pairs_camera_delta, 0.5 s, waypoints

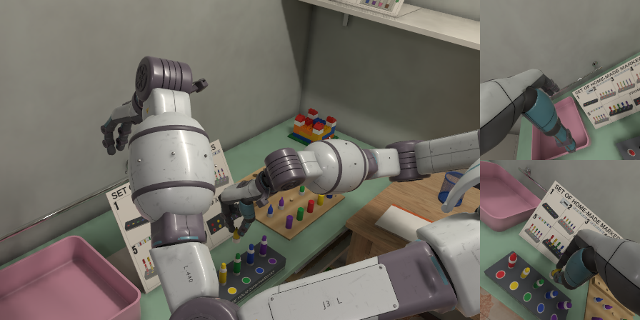R -10 182 1319, -4 84 53, -84 -32 45, 0, tips 22 42 153, 24 70 155, 9 55 79. L -224 -7 1074, -5 84 54, 77 38 -52, 119, tips 22 14 152, 30 -130 154, 6 -130 154. Base. Camera 1050, 6 -84 -54

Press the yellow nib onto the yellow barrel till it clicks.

R: position x=-32 y=+30 z=-50 rotation rx=+0.0 ry=-0.1 rz=+0.1 grip=-1 thumb thumb_x=+2 thumb_y=+12 thumb_z=-3 index index_x=+2 index_y=-12 index_z=-4 middle middle_x=+0 middle_y=+0 middle_z=+0 | L: position x=+0 y=-1 z=+0 rotation rx=+0.1 ry=+0.0 rz=+0.0 | base forward=+0 left=+0 turn_left=+0.0
